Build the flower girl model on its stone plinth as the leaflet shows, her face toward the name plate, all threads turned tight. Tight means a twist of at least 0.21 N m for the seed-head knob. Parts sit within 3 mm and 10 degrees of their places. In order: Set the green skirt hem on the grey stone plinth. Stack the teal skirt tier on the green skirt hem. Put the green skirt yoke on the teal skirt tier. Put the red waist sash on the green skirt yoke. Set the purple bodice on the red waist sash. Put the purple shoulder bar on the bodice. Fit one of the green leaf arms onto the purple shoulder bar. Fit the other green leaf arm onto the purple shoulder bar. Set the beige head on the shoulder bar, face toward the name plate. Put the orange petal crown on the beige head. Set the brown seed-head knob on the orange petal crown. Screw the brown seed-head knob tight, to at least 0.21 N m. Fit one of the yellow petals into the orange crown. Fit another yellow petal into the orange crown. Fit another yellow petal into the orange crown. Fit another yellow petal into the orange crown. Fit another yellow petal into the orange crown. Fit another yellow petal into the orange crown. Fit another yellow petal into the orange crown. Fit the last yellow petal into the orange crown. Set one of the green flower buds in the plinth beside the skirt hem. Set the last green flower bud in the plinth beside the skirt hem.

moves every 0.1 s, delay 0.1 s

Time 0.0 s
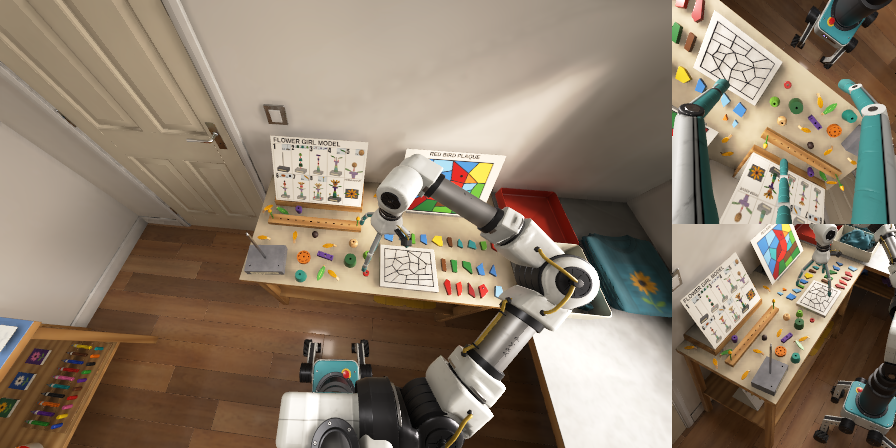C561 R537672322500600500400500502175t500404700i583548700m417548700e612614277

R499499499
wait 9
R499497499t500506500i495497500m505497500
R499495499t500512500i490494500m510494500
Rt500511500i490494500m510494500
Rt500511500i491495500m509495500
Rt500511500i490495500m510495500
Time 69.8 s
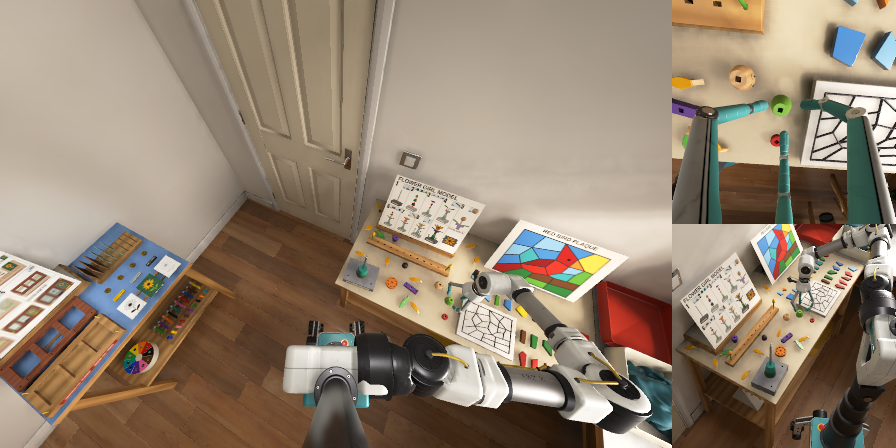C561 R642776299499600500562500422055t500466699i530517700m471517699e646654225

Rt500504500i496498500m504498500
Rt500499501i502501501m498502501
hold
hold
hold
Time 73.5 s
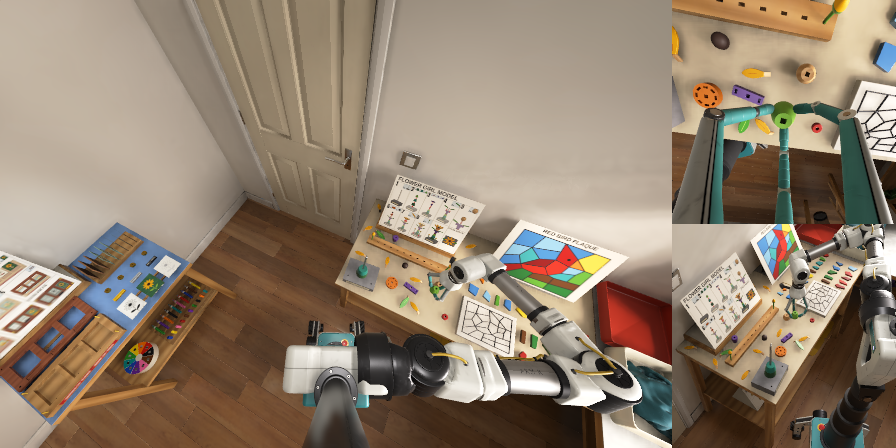C561 R613759308500600500569500428033t500477698i519511699m480512699e647655231

R441456516500496500500
R441457516500497500500
R441457517499497500500e497505548
R441458517499496500500
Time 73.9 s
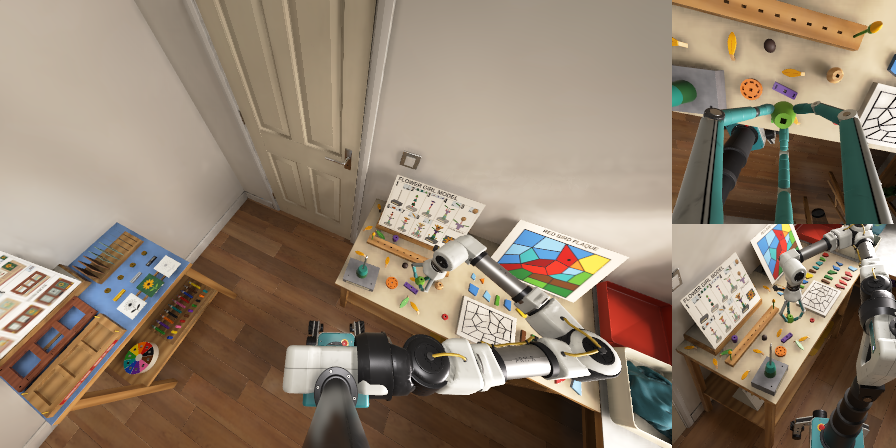C561 R592744314501600501572500431033t500477698i519511699m480512699e647658244

R440458517500496500500e490498559
R439459516500496500500e485495562
R439459517500496500500e479491565
R439460517499496500500e475491565
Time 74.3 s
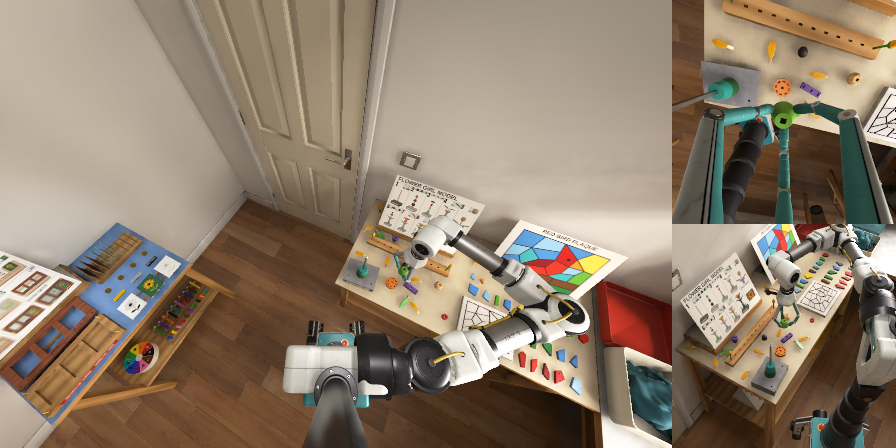C561 R571730321501600501576500435033t500477698i519511699m480512699e643658266

R438461517500496501500e469489563
R438464517500496500500e464488562
R438468516500496500500e461486558
R441474515500496500500
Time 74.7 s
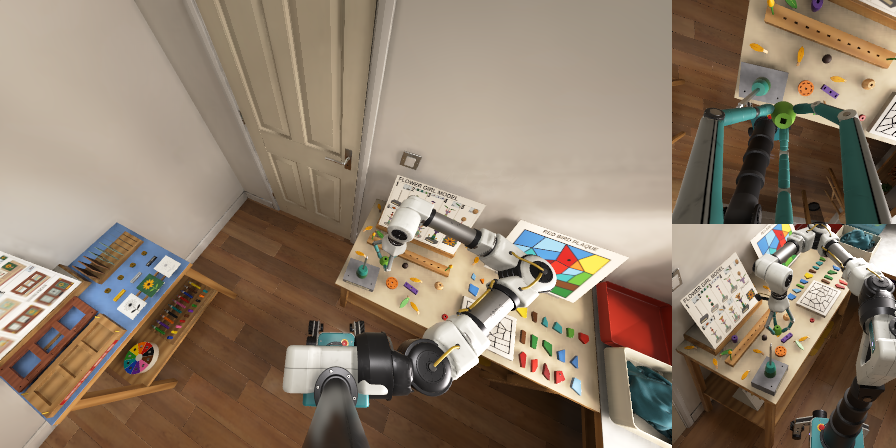C561 R550717327501600500579500438033t500477698i519511699m480512699e632654291

R455485512500497501500
R471497507500497501500
R486505502
R495508500
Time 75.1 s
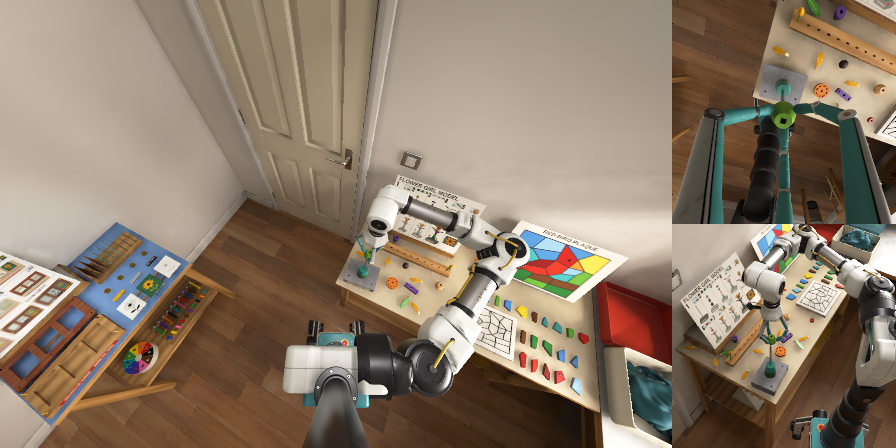C561 R536712331500600500581499442033t500477698i519511699m480512699e620651307

R499506499
hold
hold
hold
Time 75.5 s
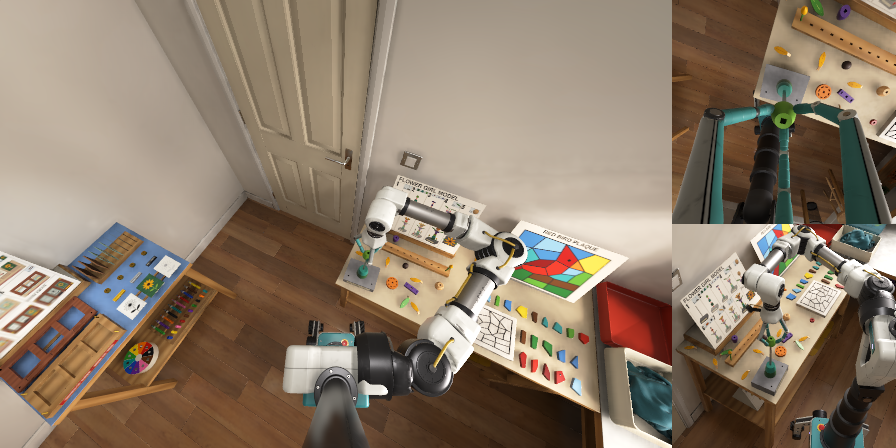C561 R535714331500600500582500442033t500477698i519511699m480512699e619652307

R498499499
Rt500508498i488494496m513493496
hold
hold
R499499499
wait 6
R500503499500498499500
R500506500501497499500
R500510499
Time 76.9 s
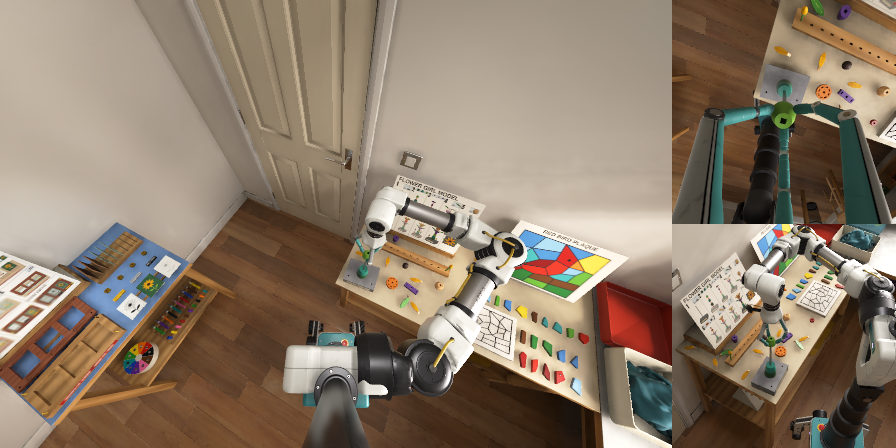C561 R535715331500600500582500443033t500477698i519511699m480511699e619652307

R499511499
R499512499500500501500
R499511499
R499508499
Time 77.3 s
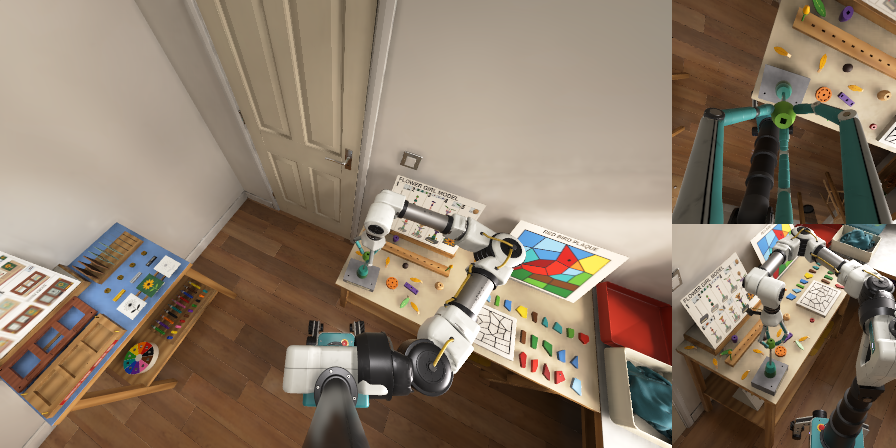C561 R535719332500600501583500444033t500477698i519512699m480511699e619654307

hold
hold
hold
R498508499
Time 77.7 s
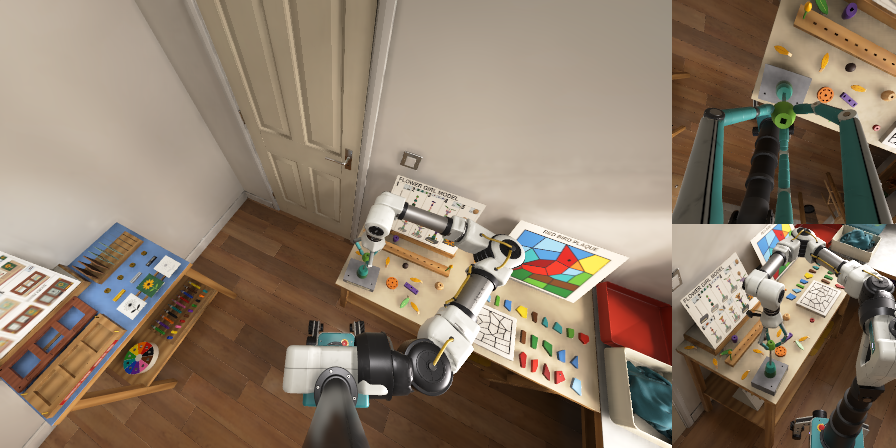C561 R535721332500600500583500444033t500477698i519512699m480512699e620655307

R498518500i488492497
R498530500
R499537500
R499542499
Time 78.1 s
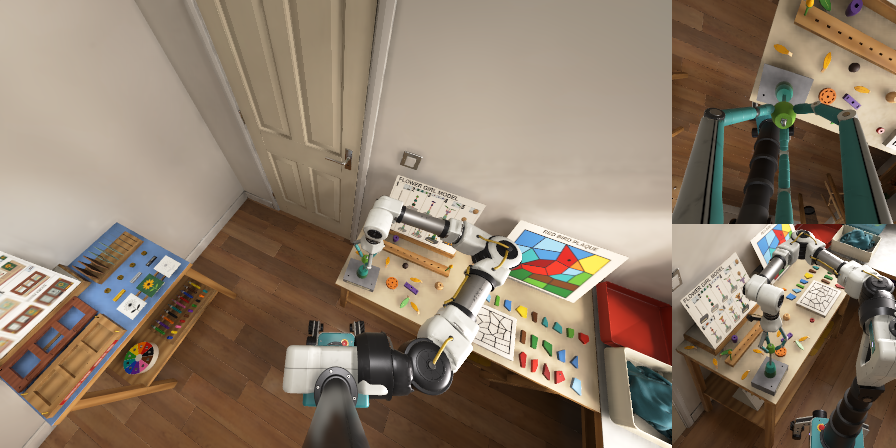C561 R535728332500600500583500444033t500477698i519512699m480512699e620658307

R499544499e502517496
R499544500
R499543499
R499538499
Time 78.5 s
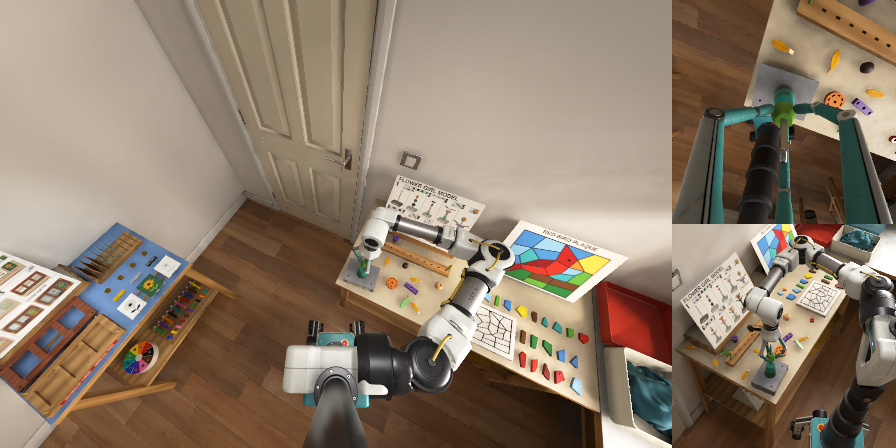C561 R535744332500600500583500444033t500477698i519511699m480512699e620665307

R499532499
R498521499
R499513499
hold
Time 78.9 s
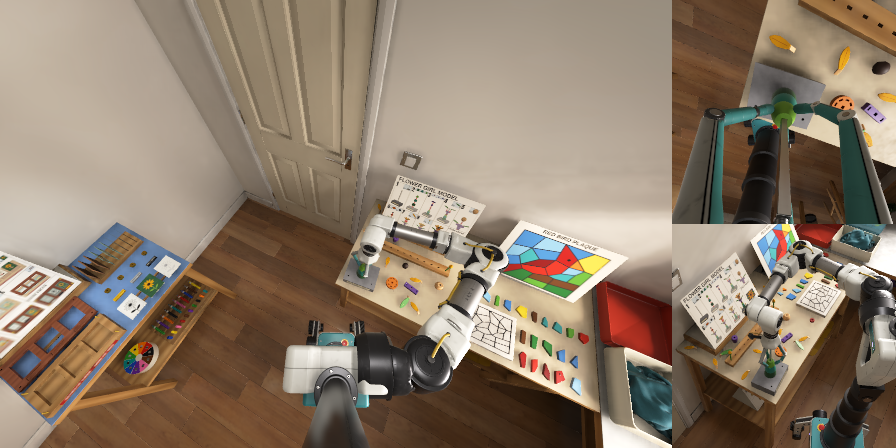C561 R535755332500600500583500444033t500477698i519511699m480512699e619670306

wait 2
Rt500506499i491494497m510495497
Rt500502499i497498499m504498499
Rt500499500i501500500m499500500
Rt500499500i501501500m499501500
Rt500498500i501501500m499501500
Rt500498500i502501500m498501500
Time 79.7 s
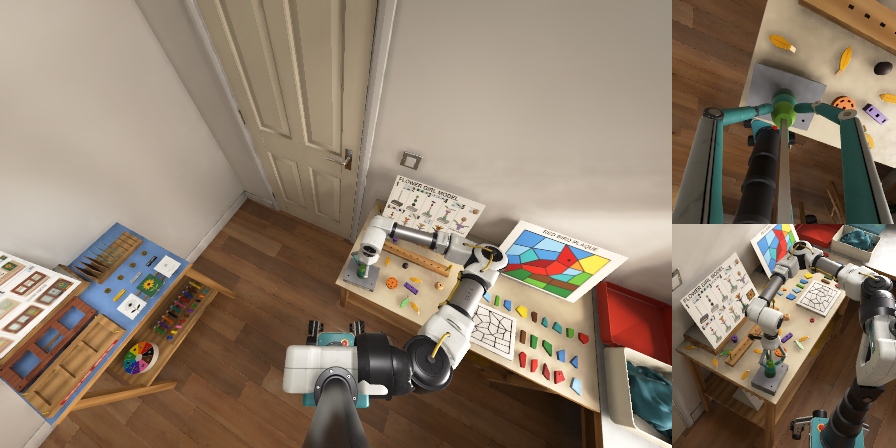C561 R535756332500600500583500444037t500475699i521513699m478513699e619671306

Rt500495500i506503500m495503500
Ri506503500
Rt500496501
hold
R498499499500500499500
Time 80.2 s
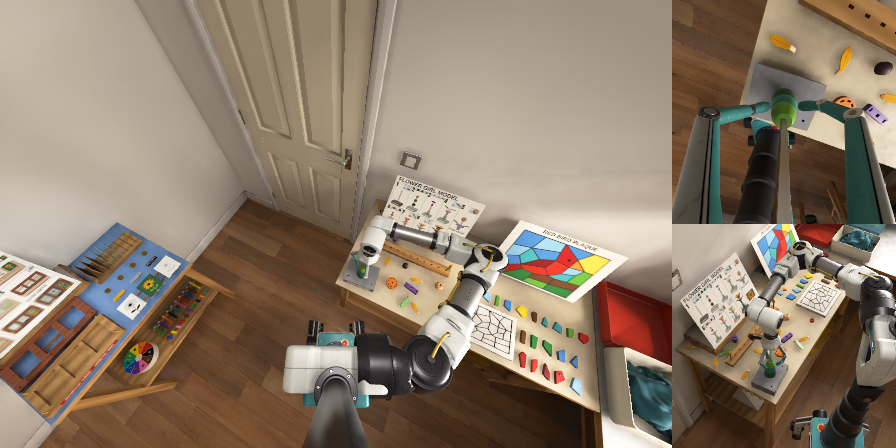C561 R535756332500600500583500444050t500469699i527516699m473516699e619671306

Rm499500501
R499497500
R499488499
R501479499500501500500
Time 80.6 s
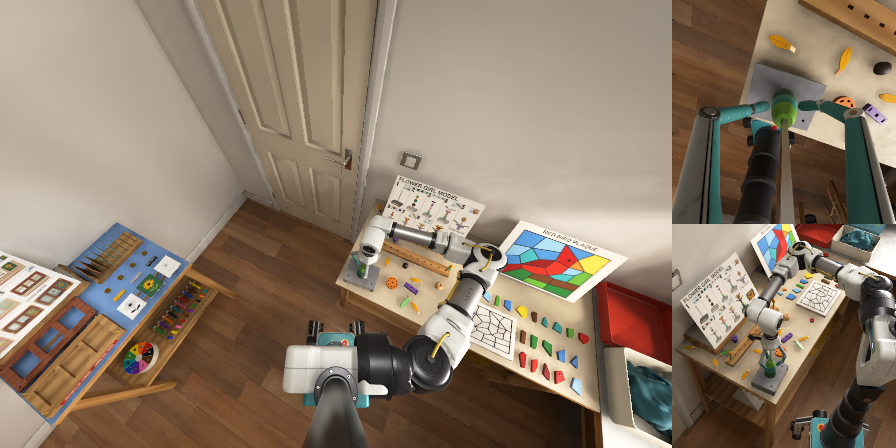C561 R535756332500600500583500444051t500468700i527516699m472516700e619671306

R508474500500510500500
R520476502500520500500
R541484502500530500500
R559494500500535500500
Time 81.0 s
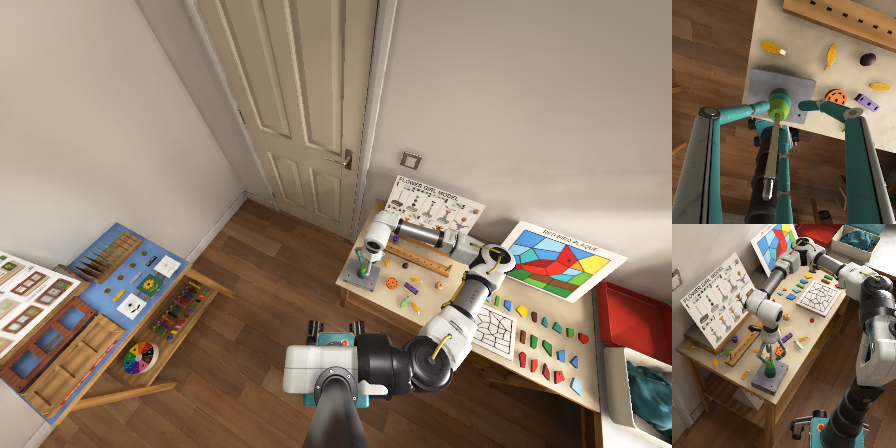C561 R540748332500600500574500432051t500468700i527516699m472516700e622668304

R571504495500537500500e544491439
R573510491500536500500
R572514486500535500500
R570517481499534499500
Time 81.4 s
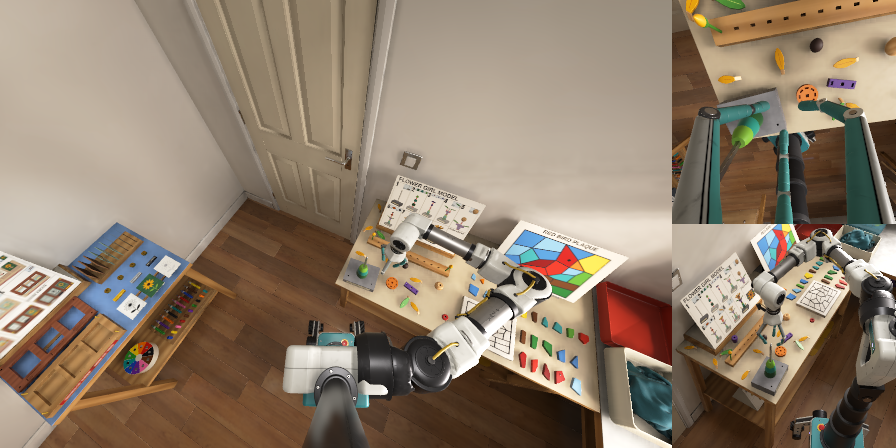C561 R564749331499600500537500407051t500468700i527516699m472516700e636665285

R568519477500533499500
R565520473500533499500
R563521468500533499500
R561522463500532499500
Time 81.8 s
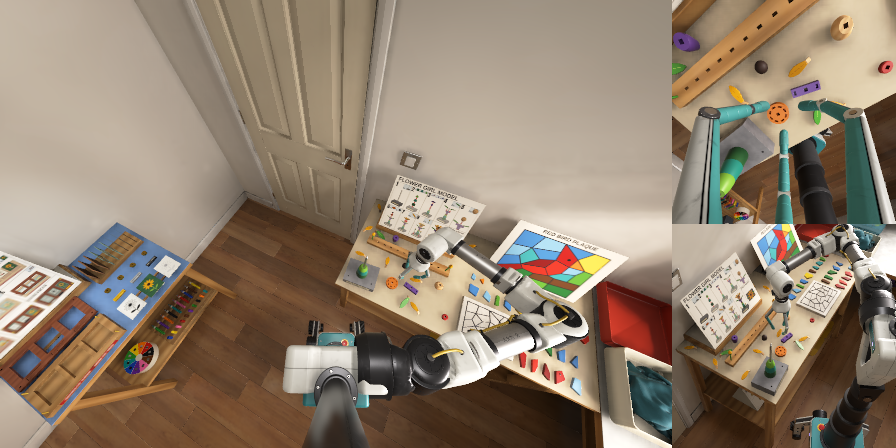C561 R588757323500600500496500400051t500468700i527516699m472516700e645663261

R559523459500532499500
R556524456500532500500
R552524452500533500500
R549525449500534500500e497483446
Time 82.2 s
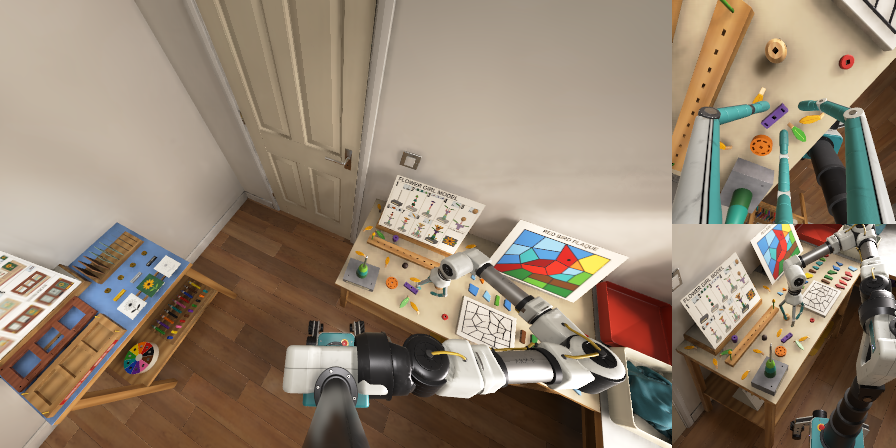C561 R610766309500600500457499410051t500468700i527516699m472516700e647658240

R545525446500535499500
R541525445500536499500
R532523450500534499500
R523519460500530500500
